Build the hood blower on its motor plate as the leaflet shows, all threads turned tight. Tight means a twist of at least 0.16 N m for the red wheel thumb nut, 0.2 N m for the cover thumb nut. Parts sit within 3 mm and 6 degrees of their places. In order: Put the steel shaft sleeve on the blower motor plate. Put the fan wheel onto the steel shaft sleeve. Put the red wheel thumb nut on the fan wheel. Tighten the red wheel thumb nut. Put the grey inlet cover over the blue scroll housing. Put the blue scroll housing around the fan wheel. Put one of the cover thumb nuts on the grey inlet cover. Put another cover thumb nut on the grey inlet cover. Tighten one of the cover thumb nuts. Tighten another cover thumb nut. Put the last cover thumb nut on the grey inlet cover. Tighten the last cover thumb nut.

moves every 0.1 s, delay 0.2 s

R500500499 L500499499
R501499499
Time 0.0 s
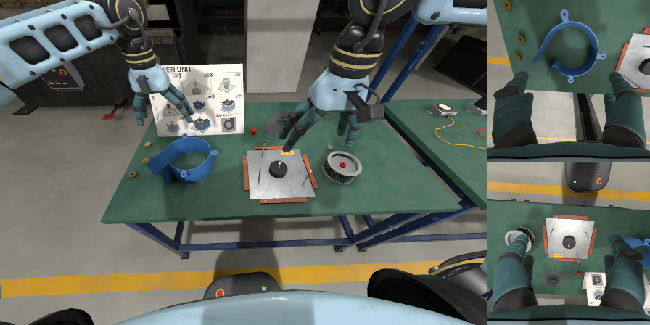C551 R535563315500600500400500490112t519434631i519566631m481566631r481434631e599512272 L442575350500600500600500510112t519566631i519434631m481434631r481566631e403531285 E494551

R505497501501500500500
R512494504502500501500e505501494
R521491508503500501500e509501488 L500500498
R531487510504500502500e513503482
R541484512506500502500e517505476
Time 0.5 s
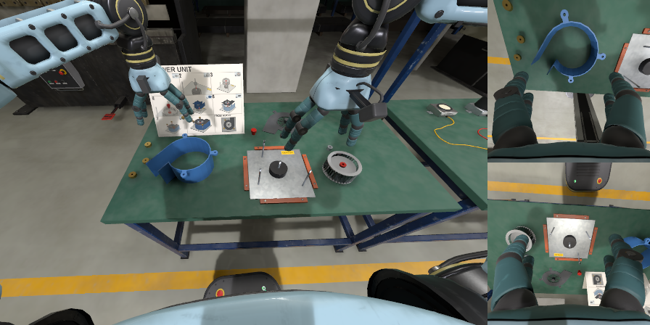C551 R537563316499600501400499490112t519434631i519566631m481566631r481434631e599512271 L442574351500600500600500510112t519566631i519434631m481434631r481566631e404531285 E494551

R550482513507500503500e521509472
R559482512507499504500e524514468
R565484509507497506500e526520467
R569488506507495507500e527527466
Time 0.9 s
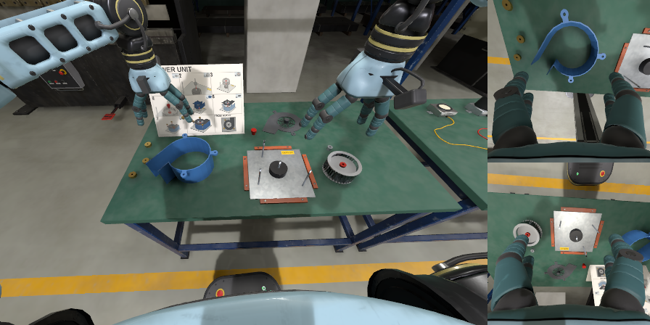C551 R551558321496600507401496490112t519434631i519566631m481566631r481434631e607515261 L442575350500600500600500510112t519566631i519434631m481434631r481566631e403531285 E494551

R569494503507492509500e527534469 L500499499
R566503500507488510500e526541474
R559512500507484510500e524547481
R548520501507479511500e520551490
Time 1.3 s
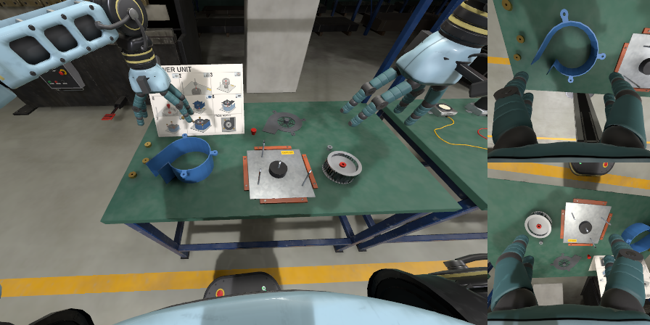C551 R572554324485598514402488483112t519434631i519566631m481566631r481434631e616526250 L442575351500600500600500510112t519566631i519434631m481434631r481566631e403531285 E494551

R534527504507473510500e515552502
R519532509508468509500e511553512
R503534514508463508500e505549523
R488532518509458505500e499544534
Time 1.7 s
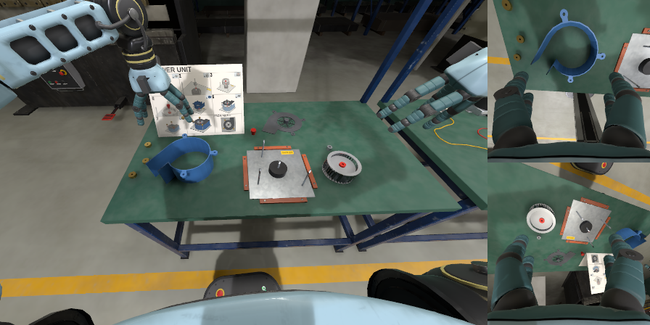C551 R587560325468593517412477459112t519434631i519566631m481566631r481434631e622543249 L442574351500600500600500510112t519566631i519434631m481434631r481566631e403531285 E494551

R475528521510455502500e494537544 Le501498501
R466522523511453499500e488526549 Le502498501
R459514524512452496500e484514552 Le502499500
R456506523512452492500e480501552 Le502500500
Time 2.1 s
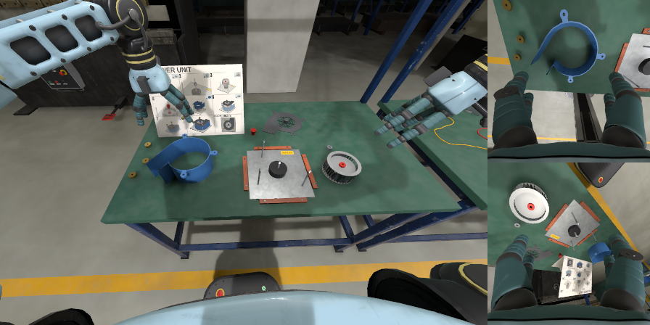C551 R584571331456589508441478422112t519434631i519566631m481566631r481434631e621557261 L442575351500600500600500510112t519566631i519434631m481434631r481566631e403531285 E494551

R458499521512453489500e477490549 Le502500501
R462493519512456486500e475481545
R467489516511459484500e476475537
R473486513510464483500e477470530
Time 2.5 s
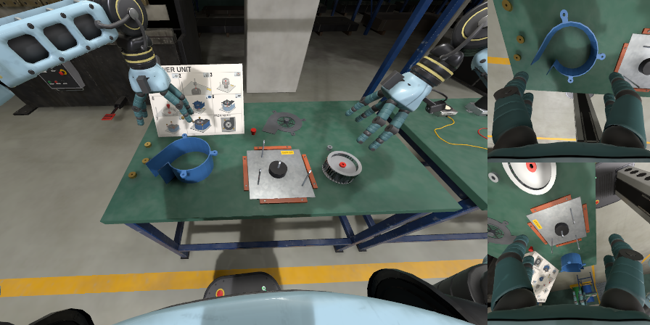C551 R573573337461592498483491402112t519434631i519566631m481566631r481434631e617556273 L442574350500600500600500510112t519566631i519434631m481434631r481566631e403531285 E494551

R480483511509469483500e478469524
R485482509507473483500e479469519
R490483507506478485500e481472515
R494485505505482487500e484476511
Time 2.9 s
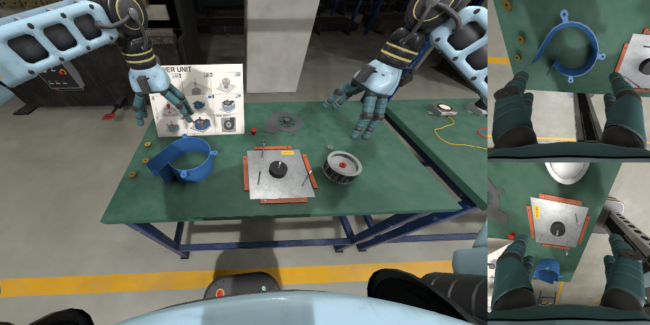C551 R564570343479598496525501403112t519434631i519566631m481566631r481434631e609548284 L442575350500600500600500510112t519566631i519434631m481434631r481566631e403531285 E494551

R496487503504487489500e488480506
R498490502503492492500
hold
R499497499501498498500
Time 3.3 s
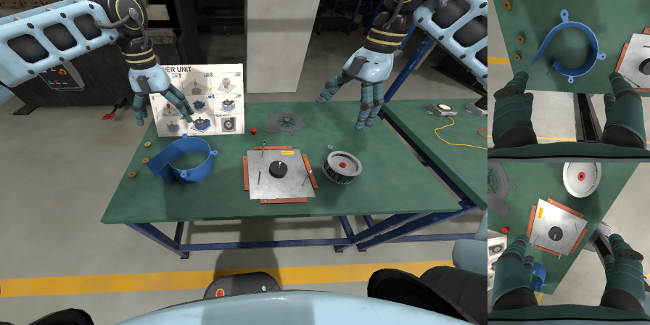C551 R562565345497600499548500412112t519434631i519566631m481566631r481434631e604538288 L442575350500600500600500510112t519566631i519434631m481434631r481566631e403531285 E494551

hold
R500499499
hold
hold
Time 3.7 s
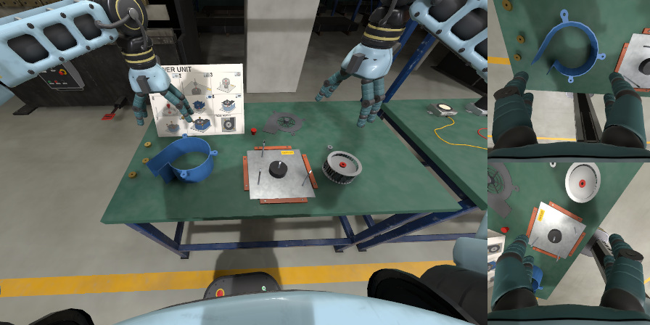C551 R562564346500600500550500413112t519434631i519566631m481566631r481434631e603538288 L442575350500600500600500510112t519566631i519434631m481434631r481566631e403531285 E494551

hold
hold
R499499497
hold
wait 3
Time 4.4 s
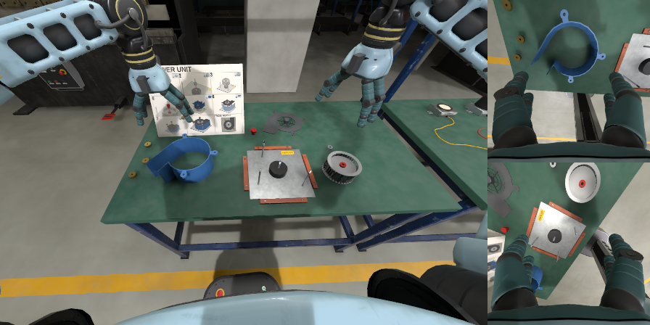C551 R562564345500600500550500413112t519434631i519566631m481566631r481434631e603538288 L442575350500600500600500510112t519566631i519434631m481434631r481566631e403531285 E494551

R506509506503495500500t500507500i500493500m500493500r500507500
R514521515507489499500t500512500i500488500m500488500r500512500
R525537527512482498500t500512500
R534548535516476497500t500511500i500489500m500489500r500511500
R539555540519472495500t500511500i500489500m500489500r500511500
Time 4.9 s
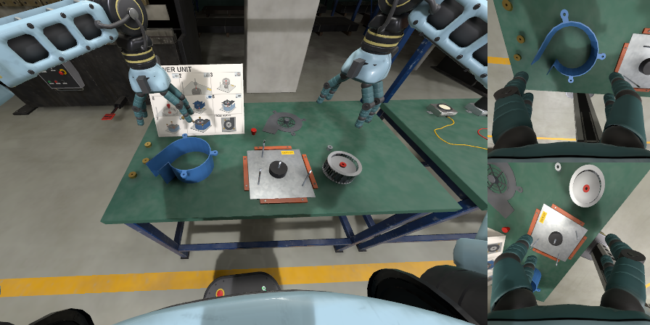C551 R565569350500600506558504419096t519445631i519556632m481556632r481444632e606540287 L442575350500600500600500510112t519566631i519434631m481434631r481566631e404531285 E494551

R541558542521471494500t500511500i500489500m500489500r500511500
R541560543522471491500t500511500i500489500m500489500r500511500
R540562542522471490500t500511500i500489500m500489500r500511500
R538565540522471488500t500511500i500489500m500489500r500511500
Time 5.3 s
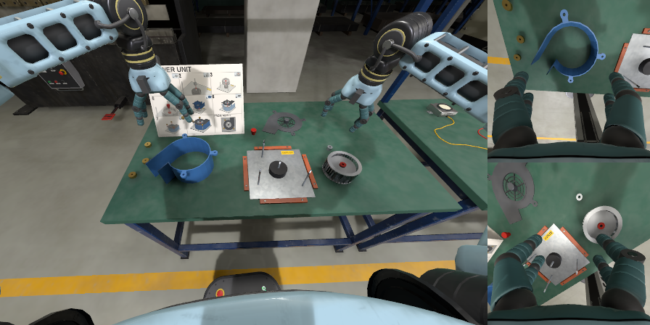C551 R576585362501597524578514439075t519456631i519546632m481546632r481454632e610547283 L442575350500600500600500510112t519566631i519434631m481434631r481566631e403531285 E494551

R536568537522472486500t500511500i500489500m500489500r500511500
R532571532522473484500t500511500i500489500m500489500r500511500e506519492
R526572525521475484500t500505500i500490500m500490500r500510500
R518563516518479486500t500504499i500495499m500495499r500505499
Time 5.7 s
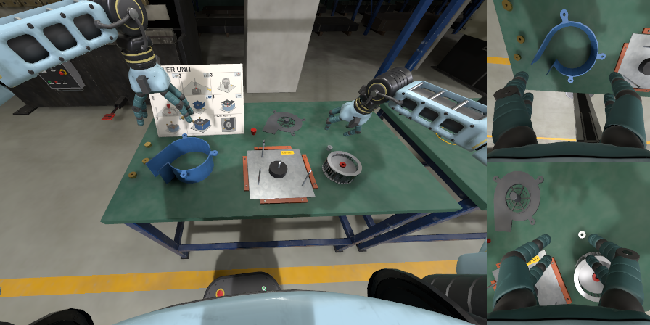C551 R588606376502589546594513470050t519468631i519534632m481534632r481466632e613554279 L442575350500600500600500510112t519566631i519434631m481434631r481566631e403531285 E494551

R509551508514483488500t500504499i500495499m500495499r500505499
R504532503509489492500t500512497i500485496m500485496r500515496
Rt500504500i500493499m500493499r500507499
Rt500498501i500501501m500501501r500499501
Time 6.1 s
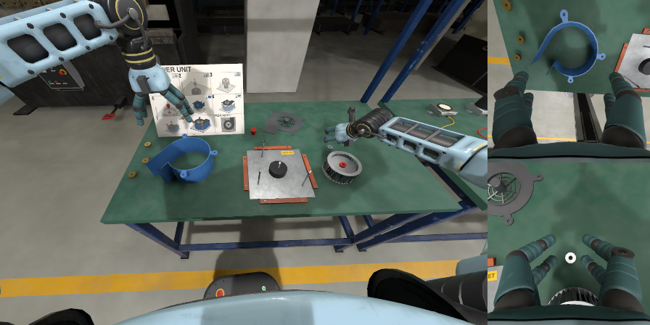C551 R594627382503578562600501495032t519477630i519525631m481525631r481475631e614561278 L442575350500600500600500510112t519566631i519434631m481434631r481566631e403531285 E494551

hold
Ri500506501m500506501
Rt500498500r500497500
R499502499i500501500m500501500
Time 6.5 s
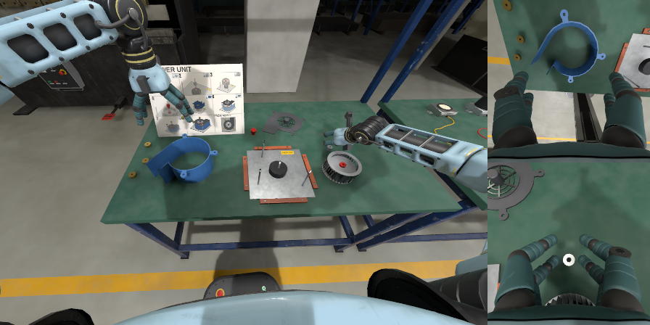C551 R594629383502577564600500497032t519476631i519524631m481524631r481476631e614561278 L442575350500600500600500510112t519566631i519434631m481434631r481566631e403531285 E494551

R499506499501501500500
R499510499
R499511499
R499511499501500501500t500512500i500488500m500488500r500512500
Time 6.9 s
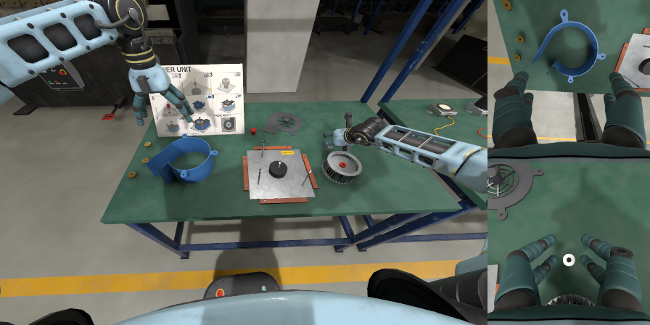C551 R594630383503577564600500496035t519474631i519526631m481526631r481474631e614562278 L442575350500600500600500510112t519566631i519434631m481434631r481566631e403531285 E494551

R500508499
R500506498t500511500i500489500m500489500r500511500
Rt500504498i500493498m500493498r500507498
Rt500507497i500487495m500486495r500513495
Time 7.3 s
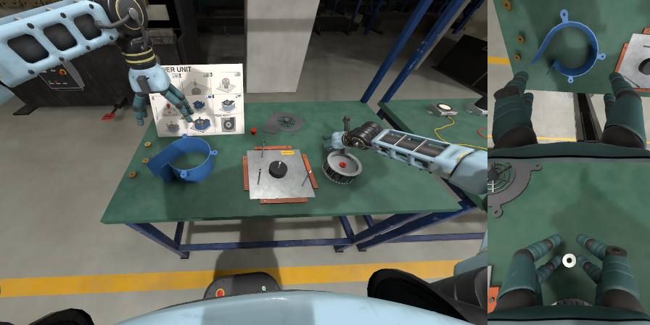C551 R594633383502576565600501496017t519484631i519517631m481517631r481483631e613563278 L442575350500600500600500510112t519566631i519434631m481434631r481566631e403531285 E494551

Rt500511494i500481490m500479489r500521490
Rt500511495i500482491m500478489r500522490
Ri500489494
Rt500500501i500499500m500487495r500513495
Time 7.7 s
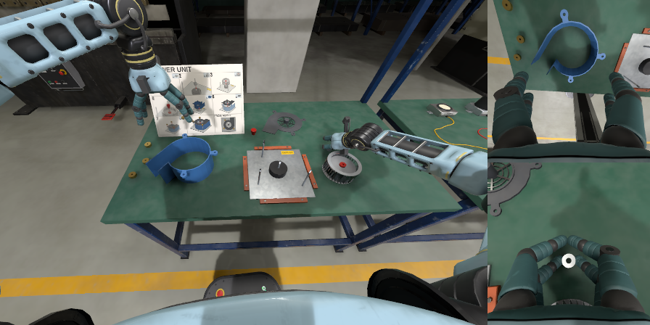C551 R595634383502576565600501496000t519492628i519504626m481515631r481484631e613563279 L442575350500600500600500510112t519566631i519434631m481434631r481566631e403531285 E494551

Rt500494503i500509504m500497499r500503499
Rt500494502i500509503
Ri500507502m500496499
R499497499t500503499i500496498m500488496r500512496
R498485499500497499500t500510496i500485493m500480491r500520491
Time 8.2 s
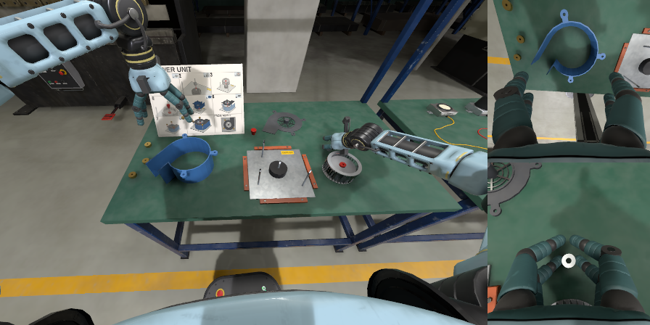C551 R595634383502576565600501496009t519487630i519511629m481516631r481483631e613563278 L442575350500600500600500510112t519566631i519434631m481434631r481566631e403531285 E494551

R494470497499494499500t500511495i500483492m500478490r500522490
R483454491498489499500i500488494m500478490
R468444484497484500500t500503498i500495497m500482492r500518492
R454443476497481500500t500496501i500505502m500492497r500508497
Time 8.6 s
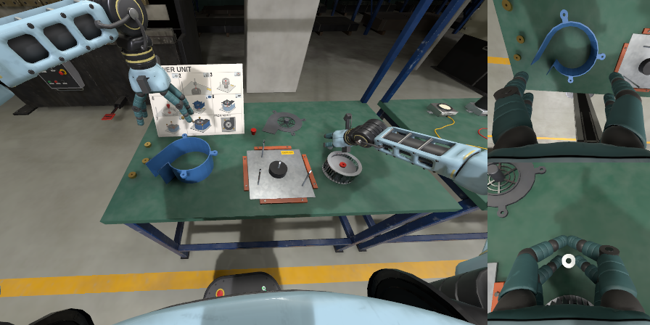C551 R594629382500577564600500500000t519492628i519504626m481515631r481484631e614562277 L442575350500600500600500510112t519566631i519434631m481434631r481566631e403531285 E494551

R442449470498479500500t500493503i500509504m500496499r500503499
R435457467498478500500i500509503m500496499
R430463465499477500500t500499501i500503501m500492498r500508498e501490498 Le501502501
R428468464499477500500t500507497i500491496m500484493r500516494
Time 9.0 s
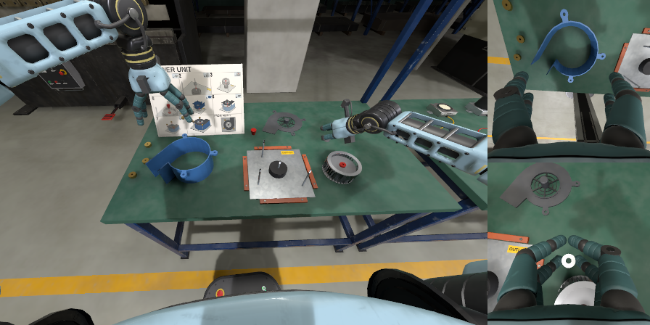C551 R579612375488578561598500520005t519488629i519509628m481516631r481483631e617558273 L442574350500600500600500510112t519566631i519434631m481434631r481566631e403531285 E494551

R426472463500477500500t500512495i500483492m500478490r500522490
R426477462500477501500r500522490
R426482462501478501500i500490495
R430493464501479502500t500499500i500500499m500487495r500513495
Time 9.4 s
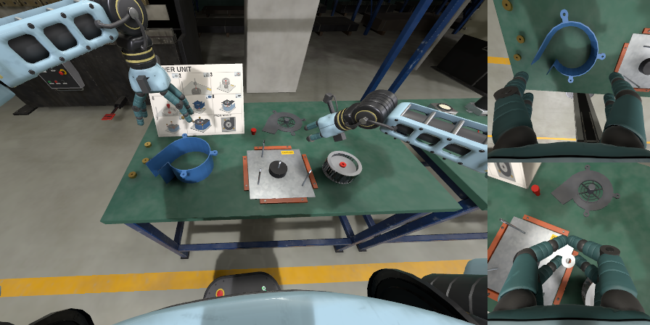C551 R556602364474579556590499544000t519492628i519504626m481515631r481484631e617555272 L442574350500600500600500510112t519566631i519434631m481434631r481566631e403531285 E494551

R438505468501481502500t500493502i500509503m500497499r500503499
R455521477501485502500
R473534485501489501500t500497501i500504501m500493497r500507497
R487538492t500506498i500492497m500484494r500516494
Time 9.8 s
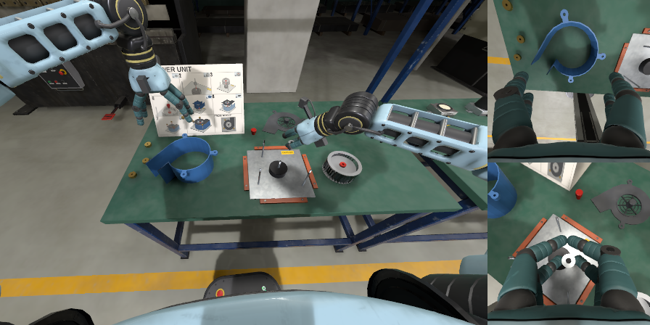C551 R534600353461578550578499562002t519489629i519507627m481516631r481483631e615554276 L442574350500600500600500510112t519566631i519434631m481434631r481566631e404531285 E494551

R495536495t500511496i500484493m500478490r500522490e497507505
R498525497t500510496m500478490r500522490
Ri500491495
Rt500499500i500501500m500487495r500513495
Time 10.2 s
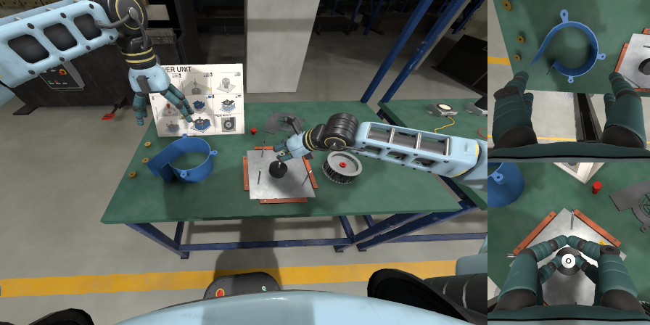C551 R529613351457577547573500568000t519492628i519504626m481515631r481484630e613558279 L442575350500600500600500510112t519566631i519434631m481434631r481566631e403531285 E494551

Rt500493503i500509504m500497499r500504499
hold
Rt500497501i500504501m500493497r500507497
Rt500506497i500492496m500484493r500516493
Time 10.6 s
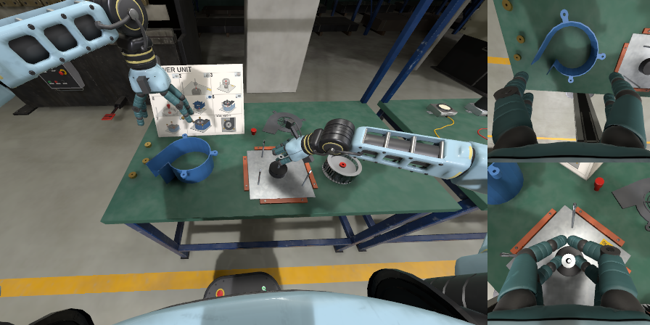C551 R529614351457577547573500568003t519489629i519507628m481516631r481483631e613558279 L442575350500600500600500510112t519566631i519434631m481434631r481566631e403531285 E494551

Rt500512495i500484492m500477490r500522490
Rm500478490
hold
R500500499t500499500i500500501m500487495r500513495
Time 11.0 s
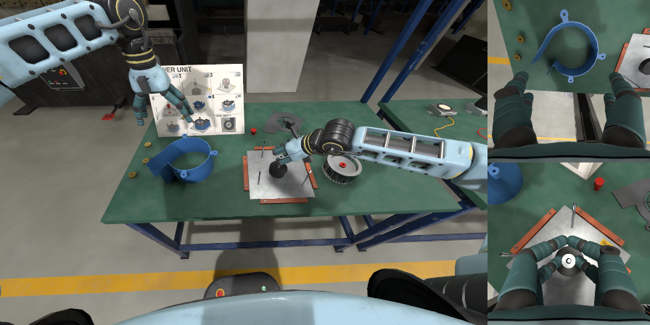C551 R529614351457577547573500568000t519492628i519504626m481515630r481484630e613558279 L442575350500600500600500510112t519566631i519434631m481434631r481566631e403531285 E494551

R501502499500499501500t500493503i500509504m500497499r500503499
R501503499
R501505499t500495502m500496499r500504499
R500505499t500503499i500496498m500488496r500512496
R500505499t500510495i500486493m500480491r500520492
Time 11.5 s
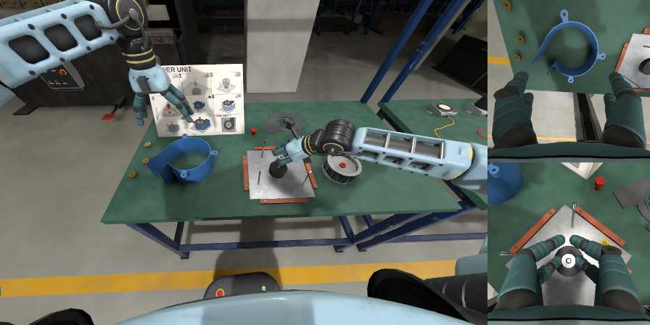C551 R530615351456577547573500569008t519487630i519510629m481516631r481483631e613558279 L442575350500600500600500510112t519566631i519434631m481434631r481566631e403531285 E494551

R499506499t500512495i500484492m500478490r500522490
R499507499
R499506499t500503499i500495498m500482493r500518493
Rt500496501i500505502m500492497r500508497
